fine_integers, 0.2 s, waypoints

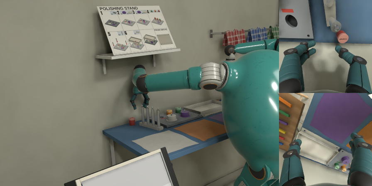R 464 -180 181, -1 0 -100, -73 68 1, 126, tips 0 -75 146, 12 74 147, -12 74 147. L 616 394 109, 14 2 -99, -19 98 -1, 52, tips 0 35 145, 12 -34 147, -12 -34 147. Base. Camera -974 928 558, 93 -31 -21, -33 -94 -7
46391,-18024,18125,12560,-28760,-81,12610,0,-7490,14558,1152,7364,14673,-1152,7365,14673,61599,39376,10903,-2906,29833,133,5154,0,3475,14521,1152,-3391,14666,-1151,-3388,14650,0,0,0

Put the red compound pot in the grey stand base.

46388,-18006,18142,12559,-28757,-71,12610,0,-7487,14559,1152,7360,14675,-1151,7361,14675,60907,42579,10773,-2908,29830,140,5165,0,3438,14518,1151,-3364,14666,-1151,-3410,14647,-10,-29,-1
